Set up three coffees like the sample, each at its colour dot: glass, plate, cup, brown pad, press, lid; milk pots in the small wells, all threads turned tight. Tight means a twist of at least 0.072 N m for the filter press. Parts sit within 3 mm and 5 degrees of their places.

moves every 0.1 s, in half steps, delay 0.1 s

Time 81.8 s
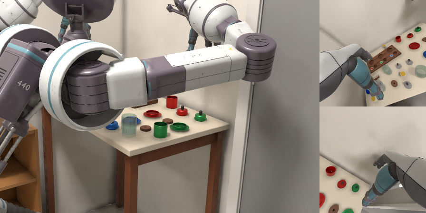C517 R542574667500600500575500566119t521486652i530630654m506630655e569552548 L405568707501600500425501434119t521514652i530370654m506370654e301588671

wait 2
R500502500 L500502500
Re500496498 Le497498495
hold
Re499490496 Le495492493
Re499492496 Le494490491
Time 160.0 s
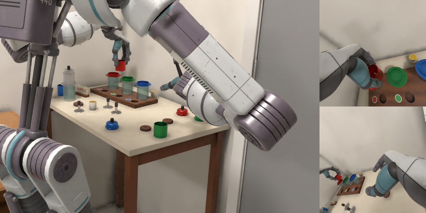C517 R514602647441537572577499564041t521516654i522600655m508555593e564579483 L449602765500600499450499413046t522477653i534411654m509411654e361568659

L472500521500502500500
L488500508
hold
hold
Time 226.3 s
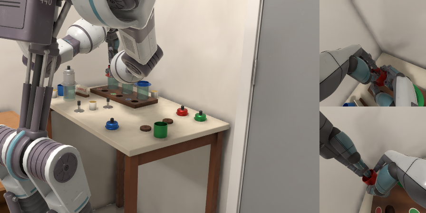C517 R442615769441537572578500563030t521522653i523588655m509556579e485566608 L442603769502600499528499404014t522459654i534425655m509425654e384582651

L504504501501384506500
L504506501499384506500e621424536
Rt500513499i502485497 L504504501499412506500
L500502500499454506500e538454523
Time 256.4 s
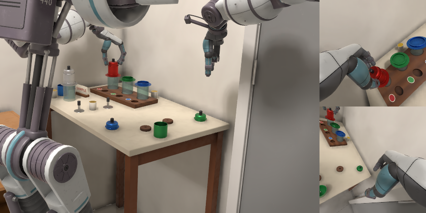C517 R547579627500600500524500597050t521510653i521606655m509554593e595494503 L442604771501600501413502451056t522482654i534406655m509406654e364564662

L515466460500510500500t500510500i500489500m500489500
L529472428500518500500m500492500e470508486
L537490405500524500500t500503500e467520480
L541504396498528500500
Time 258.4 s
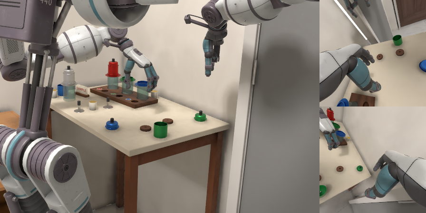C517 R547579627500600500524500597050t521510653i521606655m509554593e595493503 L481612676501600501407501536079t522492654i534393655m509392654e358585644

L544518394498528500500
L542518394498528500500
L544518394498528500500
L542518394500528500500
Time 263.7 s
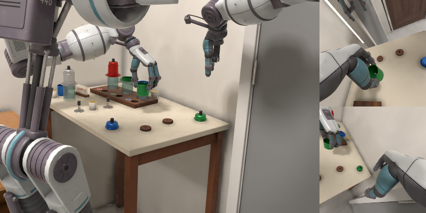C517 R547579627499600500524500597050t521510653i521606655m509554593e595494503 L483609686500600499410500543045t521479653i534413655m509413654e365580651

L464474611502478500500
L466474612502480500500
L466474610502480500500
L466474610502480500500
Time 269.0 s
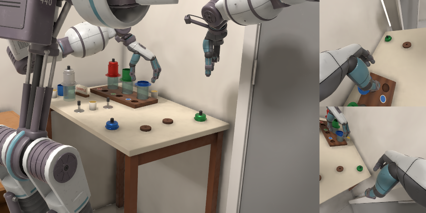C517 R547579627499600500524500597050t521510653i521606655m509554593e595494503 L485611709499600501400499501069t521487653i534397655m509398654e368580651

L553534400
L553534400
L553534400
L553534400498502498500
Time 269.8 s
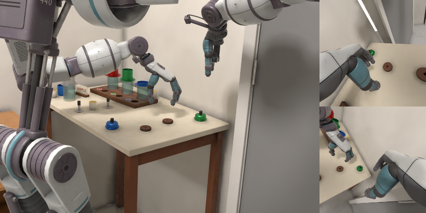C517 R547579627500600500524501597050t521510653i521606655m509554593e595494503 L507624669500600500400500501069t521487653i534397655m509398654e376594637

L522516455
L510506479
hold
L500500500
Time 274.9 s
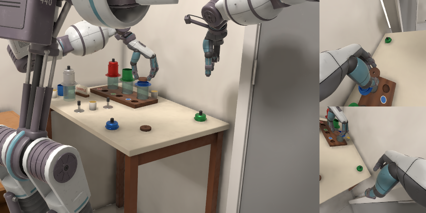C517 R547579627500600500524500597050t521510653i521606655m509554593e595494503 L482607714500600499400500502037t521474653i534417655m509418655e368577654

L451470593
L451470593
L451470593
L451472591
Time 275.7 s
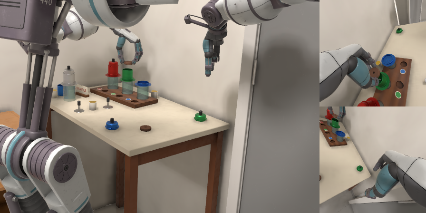C517 R547579627500600500524500597050t521510653i521606655m509554593e595494503 L463597749501600499400501501037t521475653i534417655m508418655e371561665

L500506502t500494499i500504499m500502499
hold
hold
hold
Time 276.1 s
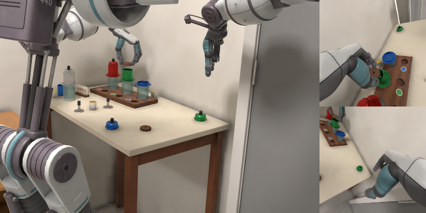C517 R547579627500600500524500597050t521510653i521606655m509554593e595494503 L462598750500600500400500501037t521475653i534417655m508418654e372561665

L500510500
L500518498500500498500
L500524498
L500522498
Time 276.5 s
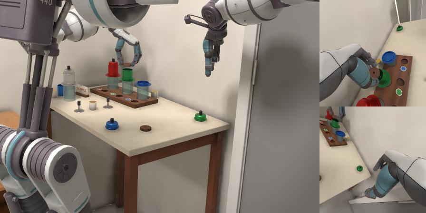C517 R547579627499600500524500597050t521510653i521606655m509554593e595494503 L462600750500600500400500501037t521475653i534418655m508418654e372562665

L500518500
L500514500
hold
L500502500
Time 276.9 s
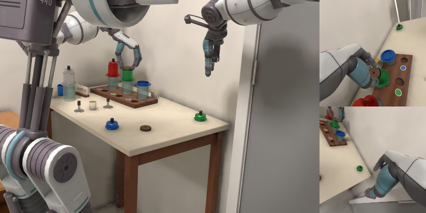C517 R547579627499600500524500597050t521510653i521606655m509554593e595494503 L462604750501600500400501501037t521475653i534418655m508418654e372564664

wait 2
L500500500498500500500t501495499i500503499m500501499
L500500500498498500500t500498500i500501500m500501500
Lt500501500i500499500m500499500
hold
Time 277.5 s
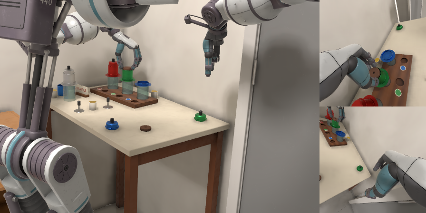C517 R547579627499600500524500597050t521510653i521606655m509554593e595494503 L462604750501600499400501500037t521475653i534417655m508418654e372564664

Lt500501500i500499500m500499500
Lt500501500i500499500m500498500
L500498500t500503500i500497500m500496500
L500494500t500505500i500492500m500490500
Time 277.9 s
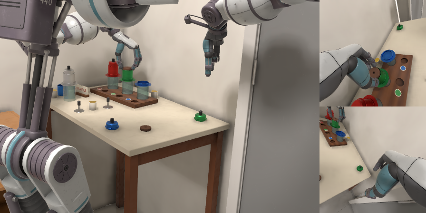C517 R547579627499600500524500597050t521510653i521606655m509554593e595494503 L462604750501600499400501500041t521477653i534416655m508416654e372564664

L498482498t500507500i499488500m500489501
L496472491t500504499m500491500
L482472462t501501500
L470484430t501498500
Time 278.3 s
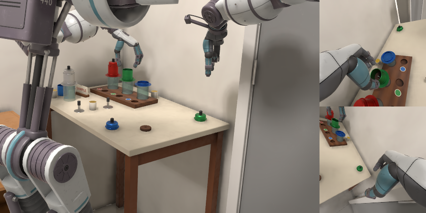C517 R547579627499600500524500597050t521510653i521606655m509554593e595494503 L461600747501600500400501500059t521483653i533404655m509404654e369564663

L458506407
L455522400500502500500t500498500
L455534400
L457538399
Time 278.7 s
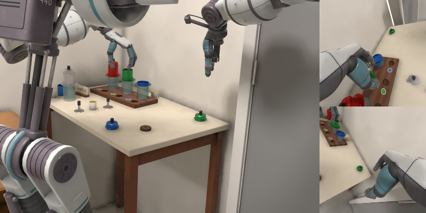C517 R547579627499600500524500597050t521510653i521606655m509554593e595494503 L454602731501600501400501500057t522481653i533403655m509404654e355570656

L457540401
L457542403498502502500
L461552412
L468562427
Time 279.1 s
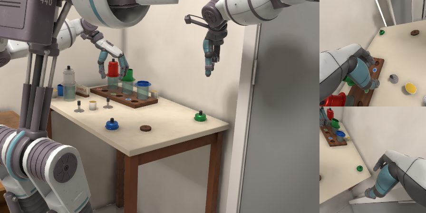C517 R547579627499600500524500597050t521510653i521606655m509554593e595494503 L446609711500600501400500501057t521480653i533403655m509403654e338575645

L480560456
L491544480
L499524496
hold
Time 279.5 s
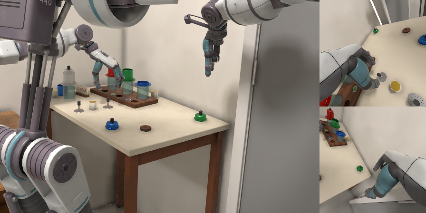C517 R547578627499600500524500597050t521510653i521606655m509554593e595494503 L442620703500600500400500501057t521480653i533403655m509403654e330578637

hold
hold
hold
L502512500t500497500i500505499m501503500
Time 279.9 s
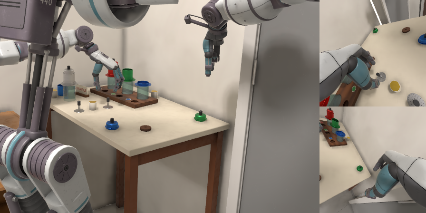C517 R547579627500600500524500597050t521510653i521606655m509554593e595494503 L442620703500600500400500501057t521480653i533403655m509403654e330578636

L504526503t500495500i500506499m501505500
L504538501i500506500
L502538500t500496500i500504500m500505500
L500536500t500496500i500504500m500505500
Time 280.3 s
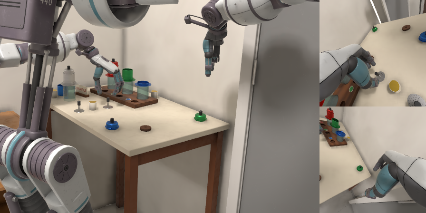C517 R547579627499600500524500597050t521510653i521606655m509554593e595494503 L443626703500600500400500501047t522476653i533409655m509408654e331579636

L500530500t500496500i500505500m500505500
L500522500t500496500i500505500m500505500
L500514500t500496500i500505500m500505500
L500508500t500496500i500505500m500505500
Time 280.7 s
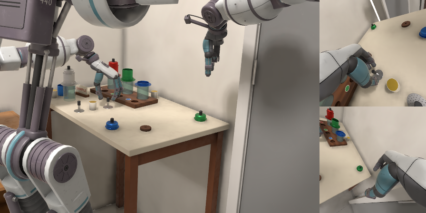C517 R547579627500600500524500597050t521510653i521606655m509554593e595494503 L443631703500600500400500501037t522472653i533415655m509414654e332581634

Lt500495500i500505500m500505500
Lt500495500i500505500m500505500
Lt500495500i500505500m500505500
Lt499495500i500505500m500505500
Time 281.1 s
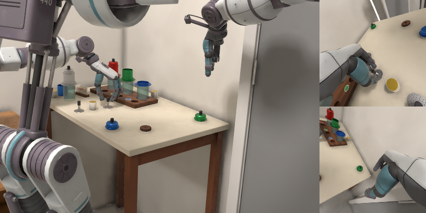C517 R547579627499600500524500597050t521510653i521606655m509554593e595494503 L443632703500600500400500501025t522466653i533421655m509421654e332582634

Lt499495500i500505500m500505500
Lt500495500i500505500m500505500
Lt500495500i500505500m500505500
Lt500495500i500505500m500505500
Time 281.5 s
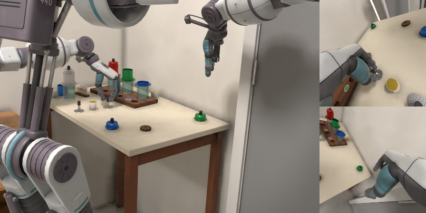C517 R547579627499600500524500597050t521510653i521606655m509554593e595494503 L443632703500600500400500501013t521461653i533427655m509427654e332582634

Lt500495500i500506500m500505500
Lt500495500i500506500m500505500
Lt500500499i500501500m500505500
Lt500496498i499502498m499501499
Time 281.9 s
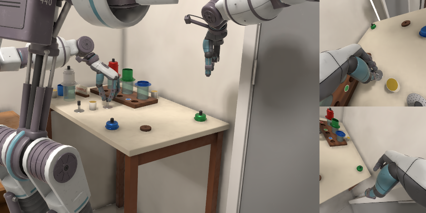C517 R547579627499600500524500597050t521510653i521606655m509554593e595494503 L443632703500600500400500501005t521457654i534432656m510432655e332581634

Lt501492497i499503498m499502498
Lm500500499
Lm500501499
Lt500494499
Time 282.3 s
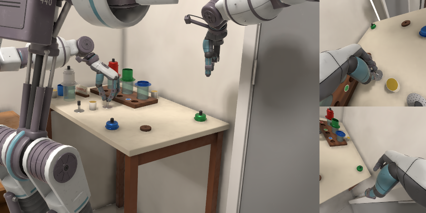C517 R547579627499600500524500597050t521510653i521606655m509554593e595494503 L443632703500600500400500501004t522456653i534432655m509432654e332582634

hold
hold
Rt500499500i500502500 L500484502
L501466504
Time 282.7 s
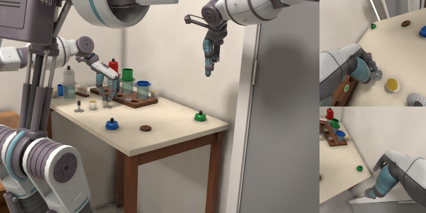C517 R547579627499600500524500597050t521510653i521606655m509554593e595494503 L443632703500600500400500501004t521456653i534431655m509431654e332582634

Ri500501500 L504436513
L510416522
L517404542
L525410555
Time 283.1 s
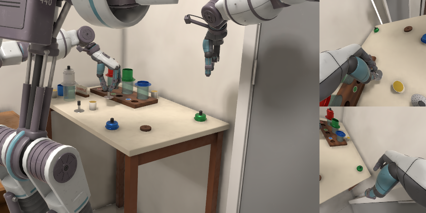C517 R547578627500600500524500597052t521509653i521607655m509554593e595494503 L444618706500600500400500501004t521455653i534431655m509431654e332578638

R499490506 L526430560498492500500
R493480515504502503500 L525448553500484500500
R474484540508506512500 L518468538500474500500
R456502561513508519500e501508553 L511478526502466500500
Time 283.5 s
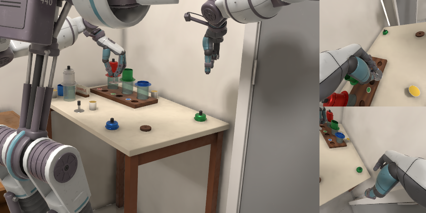C517 R546576629498600501525499597052t521509653i521607655m509554593e595493504 L449605717500600499400500494004t521455653i534431655m509431654e340574646

R447516580516510523500e499520573 L507486519502460500500i499505499m500503499
R446524588518512526500e499532573 L507486519502460500500t501493498
R443530589517514528500e497546575 L509488520500460500500i499505498m500504498
R446530588519514528500e493554572 L511486520500462500500
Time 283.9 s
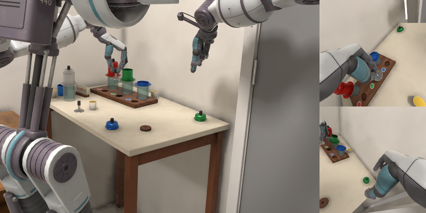C517 R533580648480597513534494594052t521509653i521607655m509554593e595499521 L450602722500600499406499465003t521455653i534432655m509432654e341575646

R446530588519514528500e490562567 L509484518502462498500
R444534585520514526500e486572567 L507488516502462500500t501492498
R442530587520514526500e482578566 L509488518502460500500
R442532587520514526500e476586563 L509488518500460500500
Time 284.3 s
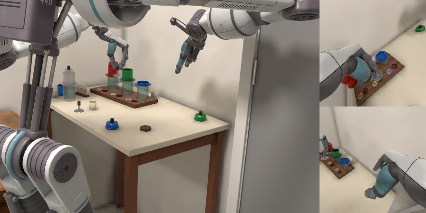C517 R522585664466591525542491590052t521509653i521607655m509554593e593508531 L452599725500600499417500444003t521455653i534432654m509432654e342576646

R443534589519514528500e471594560 L509488518502460500500
R445532590519514528500e465600557 L509484520502462500500
R444532587520514526500e460606554 L509486518502462500500
R444536585520514526500e452612550 L509488520500462500500
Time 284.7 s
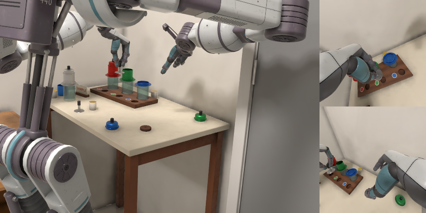C517 R508591684452578540553490584052t521509653i521607655m509554593e585529547 L454596730500600499439500421003t521455653i534432654m509432654e349578647

R442534587520516526500e444616549 L511486520502460500500
R442534587520516526500e435618547 L509486520502460502500
R442536587520516526500e425622545 L509490516502462502500
R443534589520514526500e413620541 L509484518500462502500
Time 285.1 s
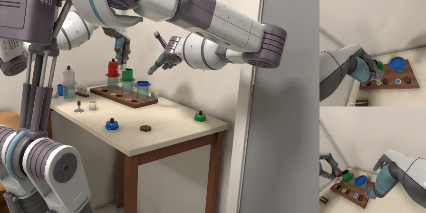C517 R497596700444565551561491578052t521509653i521607655m509554593e577545555 L455594733500600499460500408003t521455653i534432654m509432654e355580647

R441534589519514528500e401620539 L509486518500462500500
R440536587519516528500e389620539 L509486520502460502500
R440538587520516526500e377620537 L509488520502460502500
R440536587520516526500e363614536 L509488520500462502500
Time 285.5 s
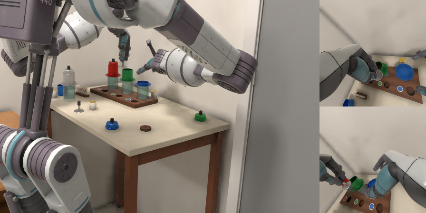C517 R485602718438547563569495572052t521509653i521607655m509554593e559567564 L457591737500600500486500401003t521455653i534432654m509432654e364581649

R444538585520516526500e352606534 L509488520500462500500
R448540576518516524500 L509486520502462500500
R462544550511512516500 L511490518502462502500
R479536525506508509500 L511488518500462502500
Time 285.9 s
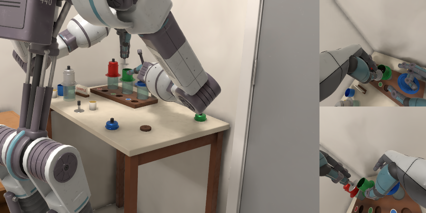C517 R474608735438528573576499565052t521509653i521607655m509554593e532586571 L459589741501600500513500401003t521455653i534432654m509432654e374580652

R499520508505506505500 L511488520500460502500
L513492521502460502500
L513496521502462502500
R500500500500500500500 L510498522500462502500
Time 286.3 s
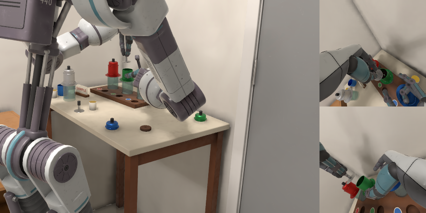C517 R473612737439524575578500563052t521509653i521607655m509554593e520593571 L461587745500600500540500408003t521455653i534432654m509432654e386578654

L508504522500462500500
L507512518500466502500
R500500500 L506522511502478502500
L505526507502490500500t501494498i499504499m500502499
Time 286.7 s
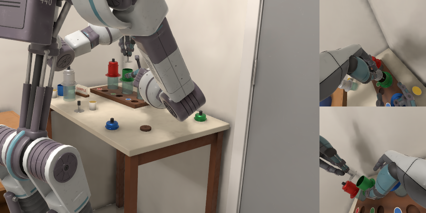C517 R472612737439525575577500563052t521509653i521607655m509554593e520593571 L462588749500600499561499421003t521455653i534432654m509432654e397575656

hold
L498506502t501495499
hold
hold
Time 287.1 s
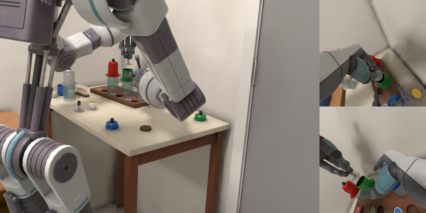C517 R472612737439525575577500563052t521509653i521607655m509554593e520593571 L462591750500600500563500422004t521456653i534432655m509432654e399576655

hold
R493500507t500504500i500496500 L498510498502500502500e492502501
R485502514t500505500i500495500 L497520495504500503500
R476506522t500505500i500495500 L497528495504500501500
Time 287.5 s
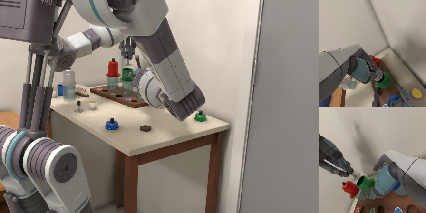C517 R472612737439524575577500563049t522510653i521605655m509554593e520593571 L462592749499600501563501422004t521456653i534432655m509432654e399576655

R474508530t500504500i500495500e466494528 L498524498
R470508533t500504500i500496500 L500518498
R474510534t500499500i500499500 L500516498
R477512528t500504500i501496500m500500499 L500520498
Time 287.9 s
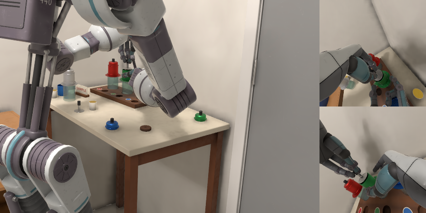C517 R466613743438524575577500564041t522516653i521599655m509554593e513592576 L462596749500600502563502422004t521456653i534432655m509432654e397578653

R482508523t500501500i500499500m500500501 L500524500
R487504516i500498500m500500501e485492518 L500524500
R492502509t500501500i500501500m500500501e498490514 L500526500
R497502504 L500526500
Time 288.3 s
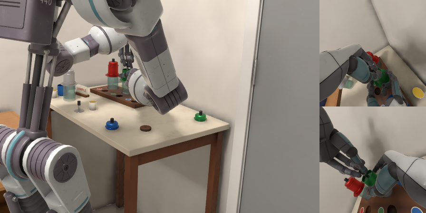C517 R463615748439524575577500563039t522517653i521598655m509554593e506591581 L462601749500600502563502422004t521456653i534432655m509432654e397580652

R500500502 L500522500
L500514498
hold
L500500500
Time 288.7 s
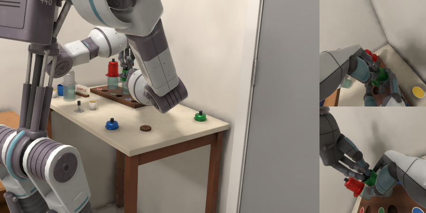C517 R463615748439524575577500563039t521518653i522598655m509554593e506590582 L462605749500600502563502422004t521456653i534432655m509432654e397581651

hold
hold
Rt500503500i500497500 L500502500498500500500t502491497i499505498m499503499
Rt500505500i500495500 L500502502496500499500t502490497m499504499
L500502502496500499500
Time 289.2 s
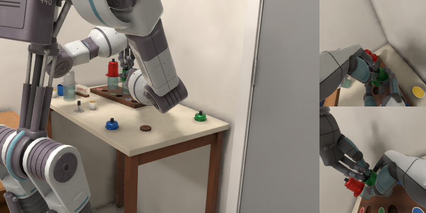C517 R462615748439525575577500563037t522519653i522597655m509554593e506590582 L462605749500600501563501422003t521455653i534432655m509432654e397581651

Rt500499500i500495500 L500502500498508500500i498506498
Ri500495500 L498504500498548500500
R500500500i501495500 L498504500498594500500t501490497m500503498e388510500
Rt500501500i500499500 L494504501498620500500t501488496i498507497m500504498
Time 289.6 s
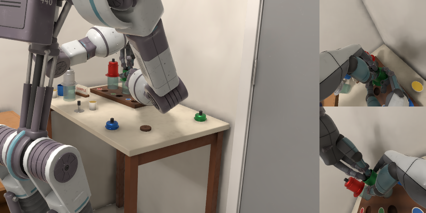C517 R463615748439524575577500563034t522519653i522591655m509554593e506590582 L462605749500600499546500411002t522455653i533432655m509433654e394581651

Rt500507499i500495499m500500498 L494504501498626498500t501487496i498508497
Rt501512498i501490498m500499496 L496504501499620496500
R502502502t501515498i502486497 L500504502499612496500
Ri502487498m500500496 L500504502499604496500
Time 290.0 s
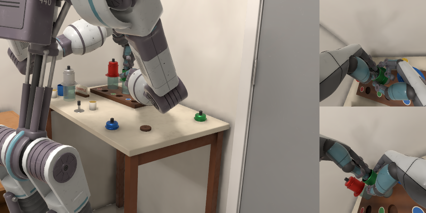C517 R462615748439525575577500563030t522522653i522590654m509554590e506590582 L461605749498600500456499410002t522454653i533432655m509433654e366577653

R502504502t501514498i502486498m500500496 L500504502499596496500
Rm500500496 L498504502497592495500
R500504500t500514498m500500496 L500506502496592497500e504450535
Rm500500496e506496503 L501506504496592497500
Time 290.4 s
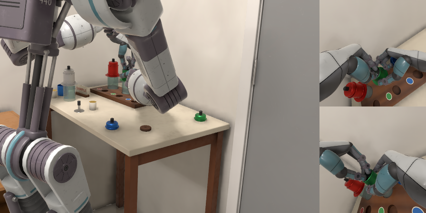C517 R462615748439524575577500563029t522522653i522589654m509554586e506591582 L461605749499600500414499448002t522454653i533432655m509433654e362571656

R500504502 L499504504498592498500
Rm500500496 L501506504498594500500
L501506504498598500500
R502506502 L503504505498580500500
